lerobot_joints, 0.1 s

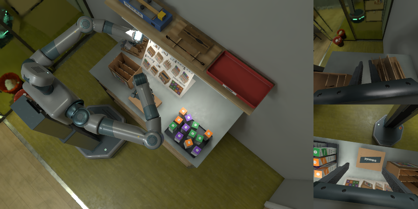R joints 97 69 -79 129 -78 102 -119, 444 -362 258, 0 0 -100, 0 100 0, 128. L joints 99 -4 -118 61 102 -107 -17, 648 70 160, -15 60 -79, 97 23 -1, 22. Torso joints 754. Base. Camera 181 -809 1723, 17 22 -96, 67 -74 -5
{"right_j1.pos": 96.5, "right_j2.pos": 69.3, "right_j3.pos": -79.4, "right_j4.pos": 128.5, "right_j5.pos": -77.8, "right_j6.pos": 101.7, "right_j7.pos": -119.3, "right_grip.pos": 100, "left_j1.pos": 98.7, "left_j2.pos": -4.2, "left_j3.pos": -117.6, "left_j4.pos": 61.1, "left_j5.pos": 101.7, "left_j6.pos": -106.9, "left_j7.pos": -17.4, "left_grip.pos": 17, "t1.pos": 753.6, "forward.pos": 0.0, "left.pos": 0.0, "turn_left.pos": 0.0}

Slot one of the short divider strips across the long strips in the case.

{"right_j1.pos": 96.5, "right_j2.pos": 69.3, "right_j3.pos": -79.3, "right_j4.pos": 128.6, "right_j5.pos": -77.7, "right_j6.pos": 101.6, "right_j7.pos": -119.3, "right_grip.pos": 100, "left_j1.pos": 96.3, "left_j2.pos": -10.4, "left_j3.pos": -118.6, "left_j4.pos": 46.8, "left_j5.pos": 99.0, "left_j6.pos": -108.3, "left_j7.pos": -25.8, "left_grip.pos": 17, "t1.pos": 753.7, "forward.pos": 0.0, "left.pos": 0.1, "turn_left.pos": 0.0}
